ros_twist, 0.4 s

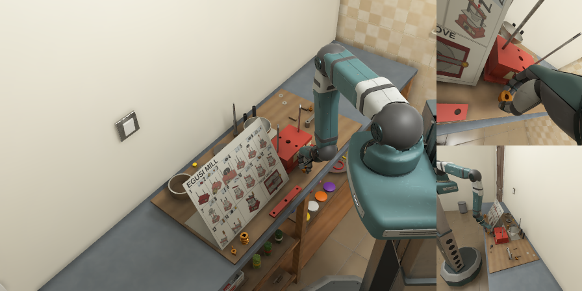R 194 -398 58, 0 0 -100, 28 -96 0, 23, tips 14 27 124, 24 65 125, 6 66 125. Base. Camera 412 760 1378, 7 -70 -71, -100 -2 -8

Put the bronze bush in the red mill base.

twist: {linear: {x: 0.046, y: -0.101, z: 0.203}, angular: {x: -0.01, y: 0.00, z: 0.05}}
gripper: {position: 0.008}
thumb: {thumb_x: 0.000, thumb_y: 0.000, thumb_z: 0.000}
index: {index_x: 0.000, index_y: 0.000, index_z: 0.000}
middle: {middle_x: 0.000, middle_y: 0.000, middle_z: 0.000}
cmd_vel: {linear: {x: 0.000, y: 0.000}, angular: {z: 0.000}}
